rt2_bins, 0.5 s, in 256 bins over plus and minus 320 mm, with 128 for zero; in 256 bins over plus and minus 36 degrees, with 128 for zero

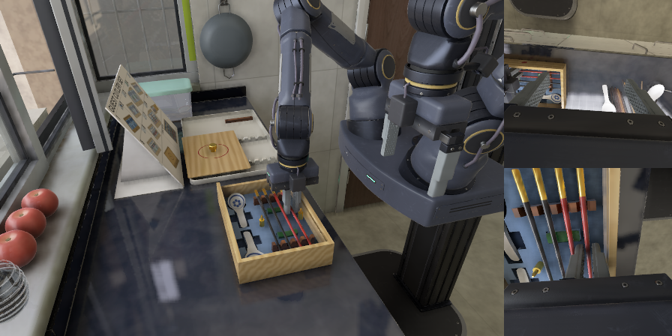R 412 103 35, 0 0 -100, -100 0 0, 11. L 311 348 276, 0 0 -100, 0 100 0, 110. Base. Camera 639 733 557, -18 -84 -52, -97 23 -4

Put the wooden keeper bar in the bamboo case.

0 128 116 149 128 128 119 229 128 128 128 128 128 128 0 128 128 128
